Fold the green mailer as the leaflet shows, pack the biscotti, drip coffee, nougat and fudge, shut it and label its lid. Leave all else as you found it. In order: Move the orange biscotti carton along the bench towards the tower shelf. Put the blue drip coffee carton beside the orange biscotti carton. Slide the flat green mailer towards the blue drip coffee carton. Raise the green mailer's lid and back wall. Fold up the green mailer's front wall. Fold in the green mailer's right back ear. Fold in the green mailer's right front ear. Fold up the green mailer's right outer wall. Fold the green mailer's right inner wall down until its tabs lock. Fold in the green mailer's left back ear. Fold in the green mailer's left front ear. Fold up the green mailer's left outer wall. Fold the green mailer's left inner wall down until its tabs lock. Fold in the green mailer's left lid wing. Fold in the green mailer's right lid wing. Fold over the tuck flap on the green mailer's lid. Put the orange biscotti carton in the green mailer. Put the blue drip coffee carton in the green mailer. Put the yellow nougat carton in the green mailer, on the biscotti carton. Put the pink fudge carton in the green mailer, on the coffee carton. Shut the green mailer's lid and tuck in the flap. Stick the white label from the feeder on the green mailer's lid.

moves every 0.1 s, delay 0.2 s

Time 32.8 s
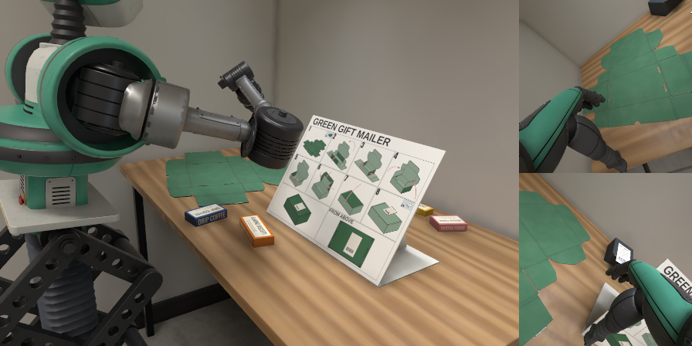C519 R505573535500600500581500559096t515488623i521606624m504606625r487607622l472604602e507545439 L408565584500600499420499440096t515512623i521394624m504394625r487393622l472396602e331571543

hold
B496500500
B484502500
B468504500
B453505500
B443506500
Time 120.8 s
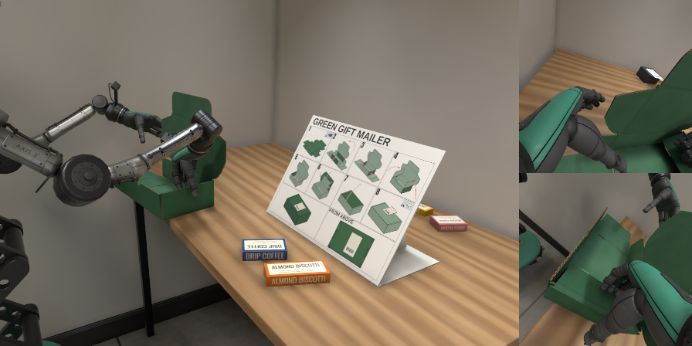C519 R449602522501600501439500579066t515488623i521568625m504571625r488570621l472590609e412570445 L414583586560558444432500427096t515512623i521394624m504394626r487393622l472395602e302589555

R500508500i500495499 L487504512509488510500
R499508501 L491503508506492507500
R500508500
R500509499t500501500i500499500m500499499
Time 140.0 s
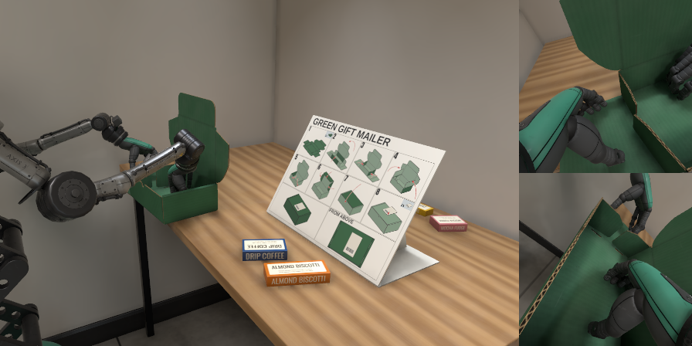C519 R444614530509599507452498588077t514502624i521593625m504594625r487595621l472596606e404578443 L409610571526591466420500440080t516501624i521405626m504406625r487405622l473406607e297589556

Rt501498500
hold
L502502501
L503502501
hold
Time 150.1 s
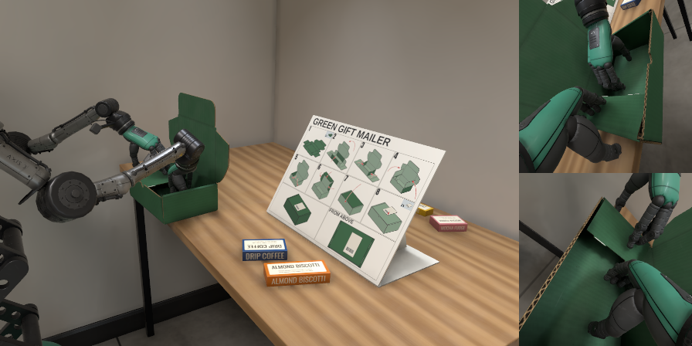C519 R444614530509599507452498588077t514502624i521593626m504594625r487595621l472596606e404578443 L415601555509599515403505525072t515491624i521399626m504409625r488408622l473418611e313586558

L508505507494528505500t500497500m501505500r500505500
L508505505496526505500t500497500m501500500r500505500
L507504502498517503500t500497500r500505500
L505505500t500497500r500505500
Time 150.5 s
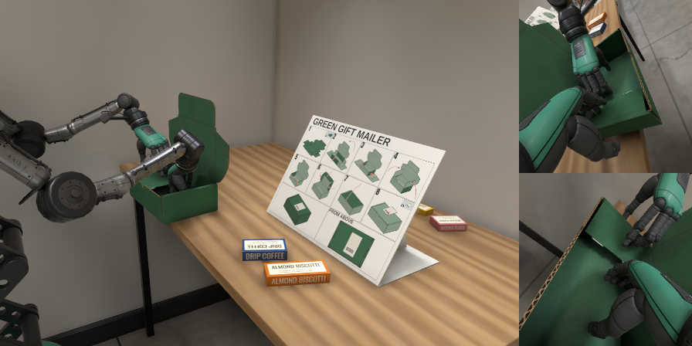C519 R444614530509599507452498588077t514502624i521593626m504594625r487595621l472596606e404578443 L416601558503600502424501565064t515486624i521401626m503413625r488415622l472410609e322579564

L503507499r500501500
L503508500t500498500r500499500
L503509500t500498500
L503509500t500498500
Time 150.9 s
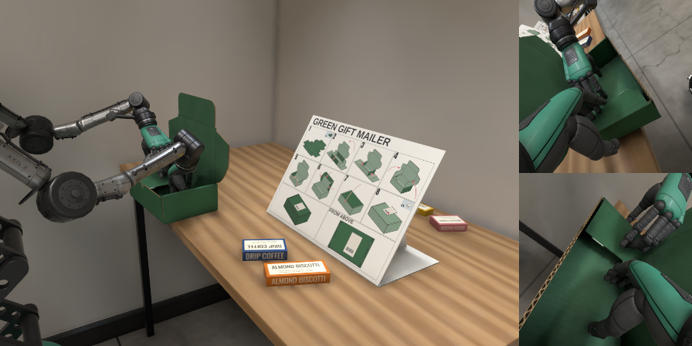C519 R444614530509599507452498588077t514502624i521593626m504594625r487595621l472596606e404578443 L418602558501600500435501576061t515483624i521401626m504412625r488419622l472410609e327576564

L503510500t500498500
L502510501t500498500
L502510502t500498500
L502509502t500498500
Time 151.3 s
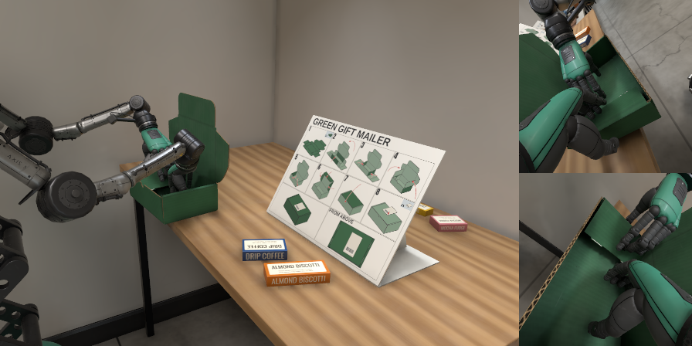C519 R444614530509599507452498588077t514502624i521593626m504594625r487595621l472596606e404578443 L418605557501600500435501576059t515481624i521401626m504412625r488417621l472410609e327577564

L502509502
L501510502t500498500
L501511503
L501511503t500498500
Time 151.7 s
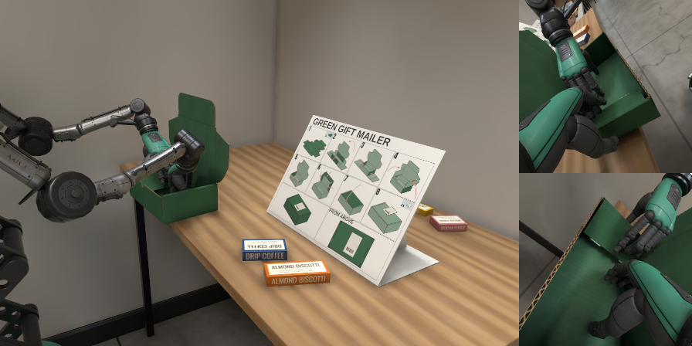C519 R444614530509599507452498588077t514502624i521593626m504594625r487595621l472596606e404578443 L419607557501600500435501576057t515479624i521401626m504412625r488417621l472410609e326577563

L502508502
Lr500501500
Lt500498500
L501502502499500500500
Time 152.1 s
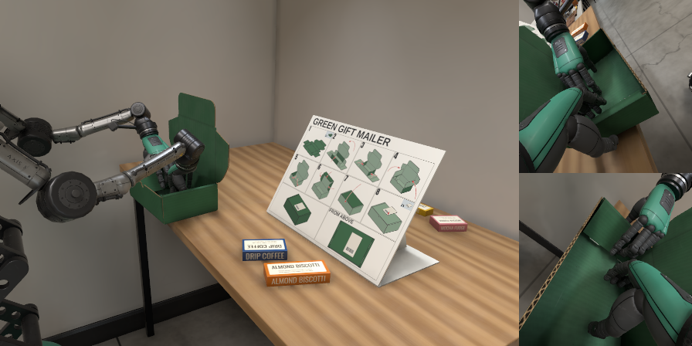C519 R444614530509599507452498588077t514502624i521593626m504594625r487595621l472596606e404578443 L418610558501600500435501576056t515477624i521401626m504412625r488417621l472410609e326578563

L500501503494500496500r500501500
L499500505488500491500t499498500
L498500506485500488500r500501500
L497499506485500488500t500498500r500501500
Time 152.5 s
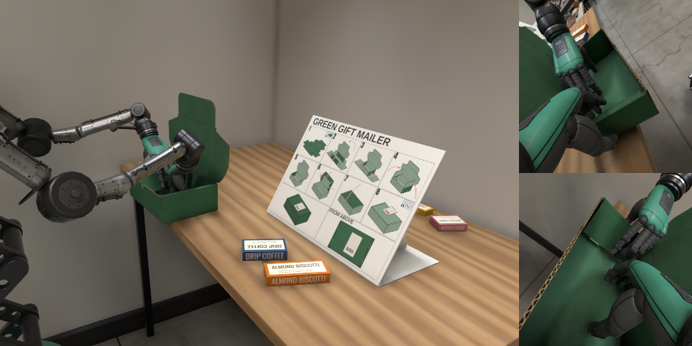C519 R444614530509599507452498588077t514502624i521593626m504594625r487595621l472596606e404578443 L418610558503600497435504576054t516475624i521401626m504412625r488416621l472410609e325578563

L498499506485499488500t500498500r500501500
L498499506485499488500r500501500
L498498506484500488500t500498500r500501500
L498498506485500488500r500501500
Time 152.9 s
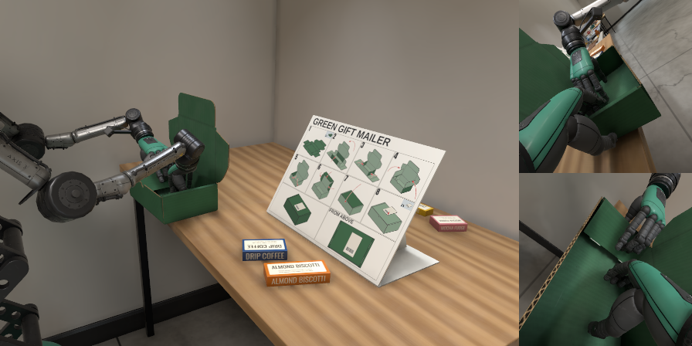C519 R444614530509599507452498588077t514502624i521593626m504594625r487595621l472596606e404578443 L418609559520595477438531572052t515473624i521401626m504412625r488414621l472410609e320582561

L499500504491500492500t500498500r500501500
L500501502498500499500r500501500
L502503500510500509500t500498500m500501500r500501500
L504506498520500518500m500501500r500501500
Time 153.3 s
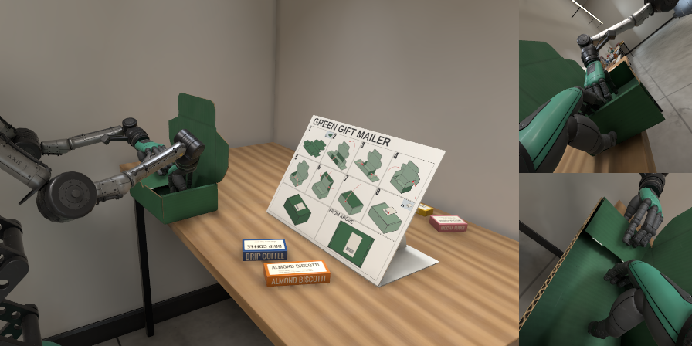C519 R444614530509599507452498588077t514502624i521593626m504594625r487595621l472596606e404578443 L417607560535585460445553564050t515471624i521401626m504411625r487413621l472410609e318585558

L505507497526499522500t500498500
L505508496526499522500r500501500
L504507498523499519500
L504507498519500517500t500499500m500501500r500501500
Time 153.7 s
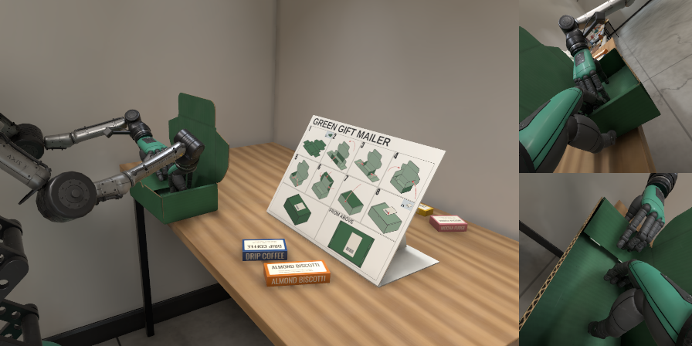C519 R444614530509599507452498588077t514502624i521593626m504594625r487595621l472596606e404578443 L417609560517597480437526573048t515469624i521400626m504411625r487412621l472410609e320581562

L504507498517500515500
L504507498515500513500
L502505500509500508500
L501503501503500503500
